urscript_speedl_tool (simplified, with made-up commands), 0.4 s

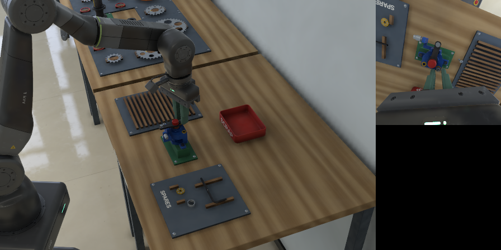R -57 856 1080, 0 100 -1, -68 0 74, 15. Base. Camera 941, -3 63 77, 100 5 0

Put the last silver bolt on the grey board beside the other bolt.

speedl(in_tool([0.001, -0.004, -0.001, 0.01, -0.01, 0.55]), a=5)
rq_move(255)
set_base([0.000, 0.000, 0.000])
